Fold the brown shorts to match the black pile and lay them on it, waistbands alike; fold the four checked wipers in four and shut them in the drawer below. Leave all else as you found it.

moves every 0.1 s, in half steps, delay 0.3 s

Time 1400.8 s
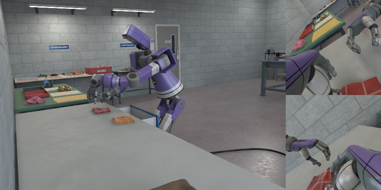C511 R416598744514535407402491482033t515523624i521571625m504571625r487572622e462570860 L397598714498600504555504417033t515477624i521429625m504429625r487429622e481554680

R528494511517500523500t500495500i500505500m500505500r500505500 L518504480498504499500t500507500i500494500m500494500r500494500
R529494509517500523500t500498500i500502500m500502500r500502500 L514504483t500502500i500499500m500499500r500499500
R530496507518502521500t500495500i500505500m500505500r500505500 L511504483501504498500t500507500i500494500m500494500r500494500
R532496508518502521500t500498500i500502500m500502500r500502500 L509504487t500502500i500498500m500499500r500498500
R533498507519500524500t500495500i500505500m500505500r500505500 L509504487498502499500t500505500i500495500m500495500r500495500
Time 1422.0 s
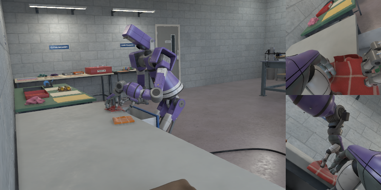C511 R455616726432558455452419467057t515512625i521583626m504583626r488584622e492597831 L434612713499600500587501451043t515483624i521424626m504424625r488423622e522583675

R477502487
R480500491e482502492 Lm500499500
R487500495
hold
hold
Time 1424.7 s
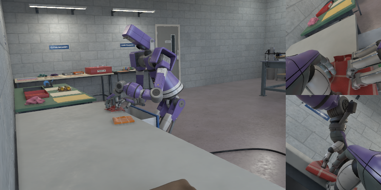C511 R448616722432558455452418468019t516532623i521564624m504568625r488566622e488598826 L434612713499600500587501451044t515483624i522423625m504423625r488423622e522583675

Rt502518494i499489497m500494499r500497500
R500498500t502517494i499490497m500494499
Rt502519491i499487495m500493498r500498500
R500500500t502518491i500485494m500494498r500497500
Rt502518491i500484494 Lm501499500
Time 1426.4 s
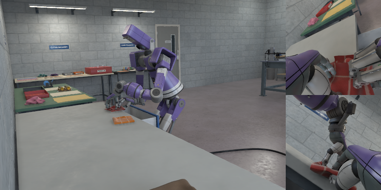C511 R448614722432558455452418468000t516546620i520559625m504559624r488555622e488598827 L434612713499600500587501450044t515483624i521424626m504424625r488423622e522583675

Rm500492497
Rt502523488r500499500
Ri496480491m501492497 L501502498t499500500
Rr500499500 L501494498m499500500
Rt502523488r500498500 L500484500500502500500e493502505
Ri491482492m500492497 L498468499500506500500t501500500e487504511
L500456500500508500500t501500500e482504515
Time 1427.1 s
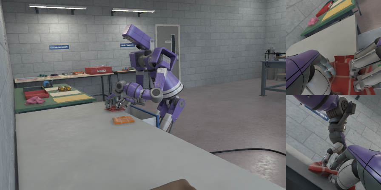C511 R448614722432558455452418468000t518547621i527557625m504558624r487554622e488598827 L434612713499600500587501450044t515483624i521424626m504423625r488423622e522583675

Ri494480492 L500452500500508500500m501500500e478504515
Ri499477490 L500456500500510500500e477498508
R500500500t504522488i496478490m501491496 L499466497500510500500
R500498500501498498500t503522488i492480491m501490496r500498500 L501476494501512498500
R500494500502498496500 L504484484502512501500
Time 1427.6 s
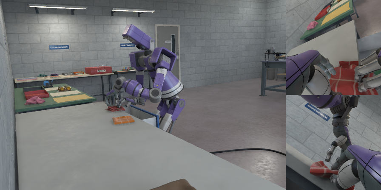C511 R448614722432558455452418468000t516548620i528557626m504558625r487553622e488598827 L434602713499600501584501445044t515483624i521423626m504423625r488423622e518584678

R502488501502498496500i499478490 L508486473502512501500
R504482502502496496500i500477490r500499499 L514490462502514501500
R504478502502496496500i500477490 L516490454502514501500
R504476500502498496500 L517492448502514501500
R506474501502498496500t507522488 L518492442500514500500
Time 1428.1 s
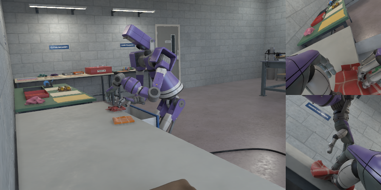C511 R449613722434560454451420466000t511549620i519558626m503559626r487551622e488597828 L436596709498600502577502436044t515483624i521423626m504423625r488423622e518580674

R508476502502498496500 L519494440500512500500
R508478502502498496500 L520494443502512501500
R508482502504496497500 L518496446502514501500
R508486502504492497500 L516498450500514500500
R509488505502486496500 L515500451500512500500
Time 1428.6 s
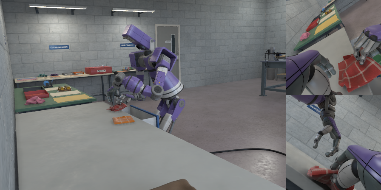C511 R451606722437563454449422463000t514549620i523557626m504559626r487551621e489597830 L441594694497600503568504427044t515483624i521423626m504423625r488423622e523576666

R511490504504482497500 L514500453500512500500r500499500
R512492502504478497500 L516500454500514500500
R515492501505476496500 L515500451500514500500t500501500
R518492501505476496500 L515500451501512498500
R518492501505476496500 L514500453501512498500i500499500m500499500
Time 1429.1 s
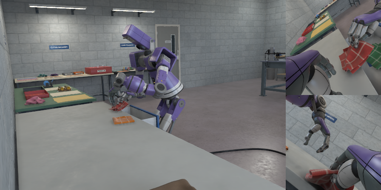C511 R454603723445566449452425454000t514549620i523557626m504559626r487551621e485595835 L445594680497600504558505419044t515483624i521423626m504423625r488423622e526571662

R520492502504476497500e458482518 L514500453498514499500
R521494500504476497500 L513500455498514499500
R520496497505476496500 L511500458500512500500
R520496497505476496500 L511500458500512500500t500501500r500499500
R522496498505476496500 L511500463500514500500
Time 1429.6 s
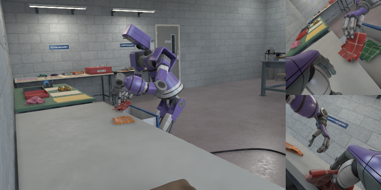C511 R459601723459570441461429442000t514549620i523557626m504559626r487551621e475590841 L449594667498600504547505412045t515483624i521423626m504423625r488422622e526567659

R520496497505476496500 L510500469498514499500
R518498496504476497500 L508500473498510499500e494480490
R516502495503476499500m501488494 L507500474500508500500e498478487
R515504494503476499500 L507500474500506500500
R517504494503476499500 L506502476500506500500
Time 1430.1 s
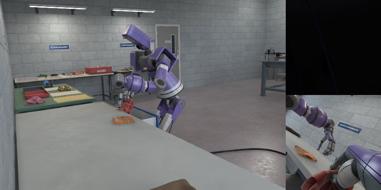C511 R465600722476574437473433431000t514549620i523557626m504559626r487551621e465585843 L452594657499600505536505407046t515484624i521423626m504422625r488422622e524562656

R517504494503476499500 L506502476500508500500
R516506491503476499500 L506502476500508500500
R515508490503476499500 L505502478498506499500e496480491
R516508491503474499500 L504502480498506499500e497478489
R517510489503474499500 L504502480500508500500e494482494
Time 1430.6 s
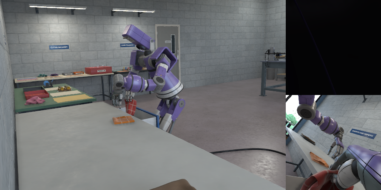C511 R471601720490576435489435425000t514549620i523557626m504559626r487551621e455581841 L454594651499600505529505405046t515484624i521423626m504422625r488422622e522559654

R518510487503476499500 L505502482500508500500e491486495
R518512487502476501500 L504502484500506500500e494484494
R518512487502474501500 L504502484500506500500e493484496
R517514486503476499500 L502502488500506500500e492488498
R517514486503476499500 L501500489500508500500
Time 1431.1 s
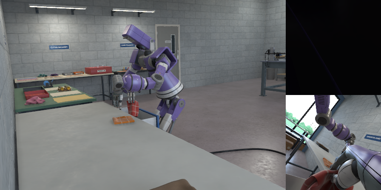C511 R476604717505577436507436423000t513549620i523557626m504559626r487551621e444576835 L455595645500600505523505403046t515484624i521423626m504422625r488422622e520554652

R518516487503476499500 L501502494500508500500
R517516486503476499500 L500500496500506500500
R517520486503478499500 L501500498
R517524486502480501500
R518530485500480500500
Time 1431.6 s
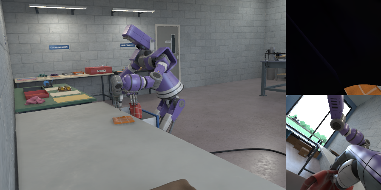C511 R481608714519578441524438426000t513549620i523557626m504559626r487551621e435570825 L456595642500600505517505402046t515484624i521423626m504422625r488422622e518551652

R519538483500482500500
R518542485500484500500
R518542485500484500500
R514536487500486500500
R510526490500490500500
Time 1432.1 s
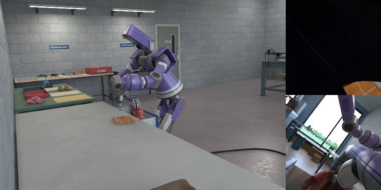C511 R487616710529579445538438431000t513549620i523556626m504559626r487551621e432570814 L456595642500600505516505401046t515484624i521423626m504422625r488422622e517551652

R507516495
R503506499502498501500
R500500500
hold
hold
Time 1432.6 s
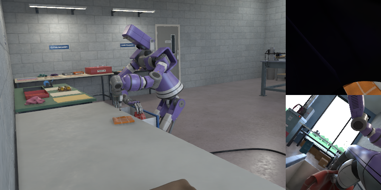C511 R490624707534579448544438435000t513549620i523556626m504559626r487551621e433572808 L456595642500600505516505401046t515484624i521423626m504422625r488422622e517551652

hold
hold
hold
hold
hold
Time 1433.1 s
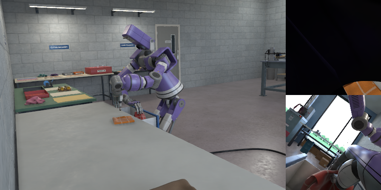C511 R490624707534579449544439435000t513549620i523556626m504559626r487551621e433572807 L456595642500600505516505401046t515484624i521423626m504422625r488422622e517551652

hold
hold
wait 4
R498498504504500502500
R495494509509500505500
R492492514514500508500
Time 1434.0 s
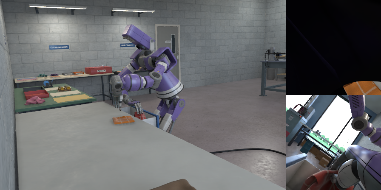C511 R490624707534579449544439435000t513549620i523556626m504559626r487551621e433572807 L456595642500600505516505401046t515484624i521423626m504422625r488422622e517551652

R490492518517500511500
R489490519518500512500
R489488519520500513500
R489490519520500513500
R489492519522500514500
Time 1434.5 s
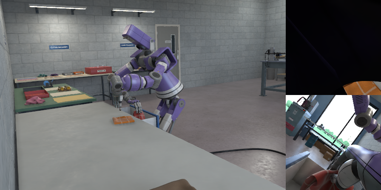C511 R487622711527587459548451428000t513549620i523556626m504559626r487551621e425561804 L456595642500600505516505401046t515484624i521423626m504422625r488422622e517551652

R489492519522500514500
R489492519522500514500
R490494518523500513500
R491496516522500514500
R491496516522500514500e505430441
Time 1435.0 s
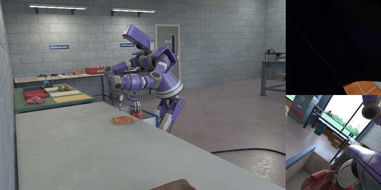C511 R484620717515596477553472420000t513549620i523556626m504559626r487551621e419542793 L456595642500600505516505401046t515484624i521423626m504422625r488422622e517551652

R491496516522500514500e510430440
R491498516522498514500e515440444
R492498514520498513500e514446453
R492498514520500513500e518450455
R494498515522500514500e523454453
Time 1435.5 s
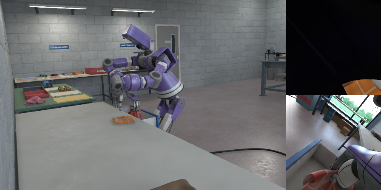C511 R481620723502600497555496417000t513549620i523556626m504559626r487551621e420525779 L456595642500600505516505401046t515484624i521423626m504422625r488422622e517551652

R494500515522500514500e525456454
R493500512522500514500e526462457
R493500512522500514500e531468456
R493498512520500513500e531468460
R494498511518500512500e527476467
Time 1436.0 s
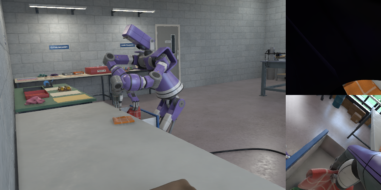C511 R478620728489598517554520418000t513549620i523557626m504559626r487551621e426514767 L456595642500600505516505401046t515484624i521423626m504422625r488422622e517552652

R495500509518500512500e526486469
R496502507515500510500e521488475
R499500506511500506500e512496486
R500498504505500503500
hold
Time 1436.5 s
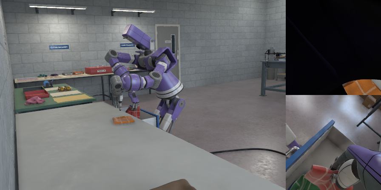C511 R477619731479592533551539423000t513549620i523557626m504559626r487551621e433508758 L456595642500600505516505401046t515484624i521423626m504422625r488422622e517552652

R500502500
hold
hold
hold
hold
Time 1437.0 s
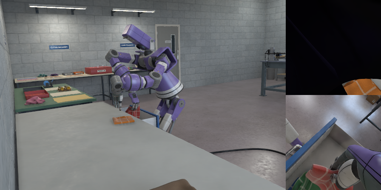C511 R476619732477591535550542424000t513549620i523557626m504559626r487551621e434508758 L456595642500600505516505401046t515484624i521423626m504422625r488422622e517551652

hold
hold
hold
hold
hold
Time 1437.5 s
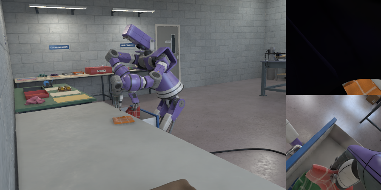C511 R476619732477591535550542424000t513549620i523557626m504559626r487551621e434508758 L456595642500600505516505401046t515484624i521423626m504422625r488422622e517551652

hold
hold
hold
hold
hold
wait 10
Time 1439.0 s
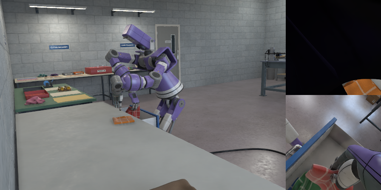C511 R476619732477591535550542424000t513549620i523556626m504559626r487551621e434508758 L456595642500600505516505401046t515484624i521423626m504422625r488422622e517551652

hold
hold
hold
Rr500499500
hold
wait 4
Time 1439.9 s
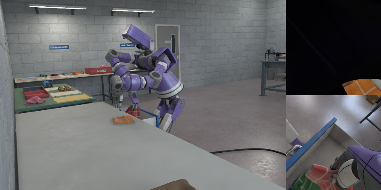C511 R476619732477591535550542424000t513549620i523556626m504559626r487551622e434508758 L456595642500600505516505401046t515484624i521423626m504422625r488422622e517551652

hold
hold
hold
hold
hold
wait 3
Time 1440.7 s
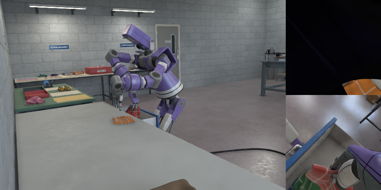C511 R476619732477591535550542424000t513549620i523556626m504559626r487551622e434508758 L456595642500600505516505401046t515484624i521423626m504422625r488422622e517551652

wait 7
R501504498502500501500
R501510498504500502500e500514496
R501512498e496518500
R501512498502500501500e499518497
R499510497503498504500e499514497
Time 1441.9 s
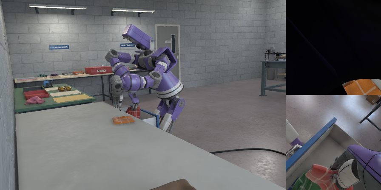C511 R476620731477590536550543425000t513549620i523556626m504559626r487551622e434509757 L456595642500600505516505401046t515484624i521423626m504422625r488422622e517551652

R501510498e499516497
R504512497504500502500e500514496
R502512496e504514493
R502510496501500503500e503514495
R502512496503500504500e504512493
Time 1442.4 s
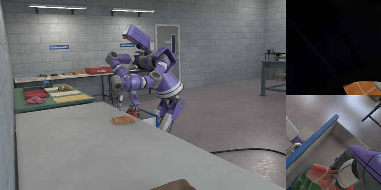C511 R477623731475589538550545426000t513549620i523556626m504559626r487551622e434514756 L456595642500600505516505401046t515484624i521423626m504422625r488422622e518552652

R502510496e502516496
R502510496504500502500
R502512496
R502512496502500501500e502516496
R502510496502500501500e501516498
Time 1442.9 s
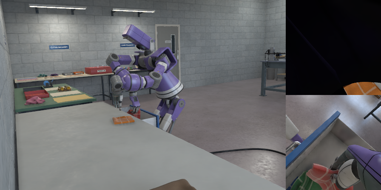C511 R477626730473588540548548427000t513549620i523556626m504559626r487551622e435517755 L456595642500600505516505401046t515484624i521423626m504422625r488422622e517551652

R501510494e501516498
R501510494502498501500e501516498
R503510495e501516498
R504508493e500514500
R504508493e500512500
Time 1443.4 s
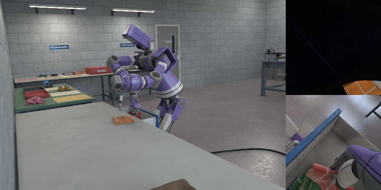C511 R477629729472587542548550428000t513549620i523556626m504559626r487551622e435522754 L456595642500600505516505401046t515484624i521423626m504422625r488422622e517551652

R504508493e504514497
R504508493e504514497
R504508493e504514497
R505508496501500503500e505516496
R504508493e505516496
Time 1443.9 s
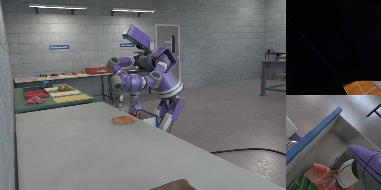C511 R478631727472586542548551429000t513549620i523556626m504559626r487551622e436525754 L456595642500600505516505401046t515484624i521423626m504422625r488422622e517551652

R505508491e504516497
R504506493e503512499
R504506493e503512499
R504508493e504512497
R505508491e504514497
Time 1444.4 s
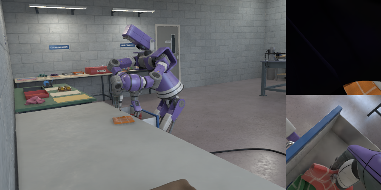C511 R480634725471586543548552429000t513549620i523556626m504559626r487551622e436529753 L456595642500600505516505401046t515484624i521423626m504422625r488422622e517551652

R505506491e504514497
R504506493502500501500e504512497
R504508493e506516497
R505508491
R505508491
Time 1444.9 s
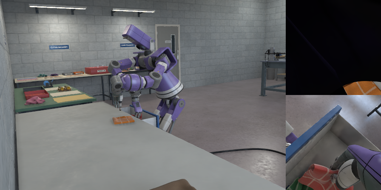C511 R481635723471586543548552429000t513549620i523556626m504559626r487551622e437532752 L456595642500600505516505401046t515484624i521423626m504422625r488422622e518552652

R504506493
R504506493e502516501
R507508492e504518502
R504508493e504516500
R504508493e505514498
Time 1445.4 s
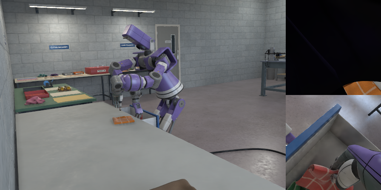C511 R482637721470585543547552429000t513549620i523556626m504559626r487551622e439536752 L456595642500600505516505401046t515484624i521423626m504422625r488422622e517552652

R504508493e505516498
R502506492e504512500
R504508493e504514500
R504508493e504516500
R504508493
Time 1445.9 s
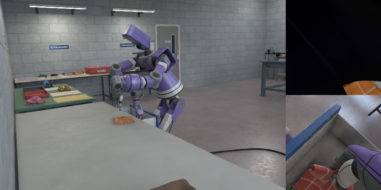C511 R483639719470585543547552429000t513549620i523556626m504559626r487551622e440540752 L456595642500600505516505401046t515484624i521423626m504422625r488422622e517551652

R504508493498502499500
R504508493
R503508495498500499500e499514506
R504508493e501518507
R504508493498500499500e502516505
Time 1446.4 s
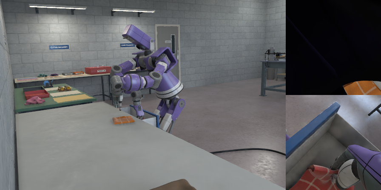C511 R484642717471586543547552429000t513549620i523556626m504559626r487551622e441543752 L456595642500600505516505401046t515484624i521423626m504422625r488422622e517551652

R504508493498500499500e503512504
R504510493498500499500e503514504
R504508493498500499500e503512504
R503508495498500499500e503512504
R503508495498500499500e503512504
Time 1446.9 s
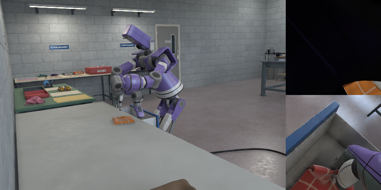C511 R485644715472586542548550428000t513549620i523556626m504559626r487551622e442547753 L456595642500600505516505401046t515484624i521423626m504422625r488422622e517551652

R504508493498500499500e504512502
R504508493e504512502
R504508493498500499500e505514503
R504508493e504514505
R504508493498500499500e504514505
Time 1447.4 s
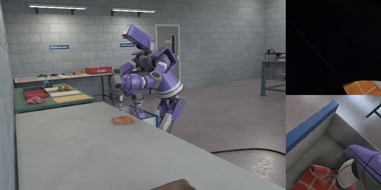C511 R486646713473587541548549427000t513549620i523556626m504559626r487551622e442550754 L456595642500600505516505401046t515484624i521423626m504422625r488422622e517552652

R504508493e503516506
R501506494498500499500e503516506
R502504496
hold
hold
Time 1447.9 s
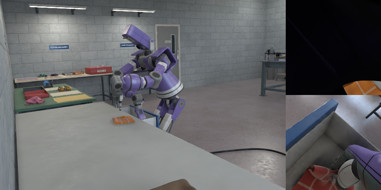C511 R487648711473588540549548427000t513549620i523556626m504559626r487551622e444555755 L456595642500600505516505401046t515484624i521423626m504422625r488422622e517551652

hold
hold
hold
hold
hold
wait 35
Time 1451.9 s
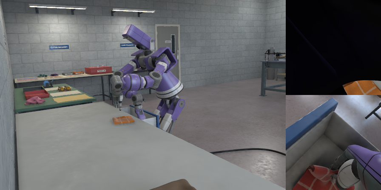C511 R487649711474588539549547426000t513549620i523556626m504559626r487551622e444555755 L456595642500600505516505401046t515484624i521423626m504422625r488422622e517551652

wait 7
R501502498498500499500
R501506498495500497500e495514513
R501508498494498494500e493522521
R502508496492498493500e493522521
R503508495489500494500e495518522
R502510496491500495500e496518520
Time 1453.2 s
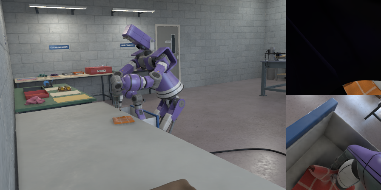C511 R488650711475589537549545426000t513549620i523556626m504560626r487551622e443558758 L456595642500600505516505401046t515484624i521423626m504422625r488422622e517551652

R502510496492500493500e496518520
R502508496492500493500e495520522
R501506498491500495500e497518521
R501506498e500514516
hold
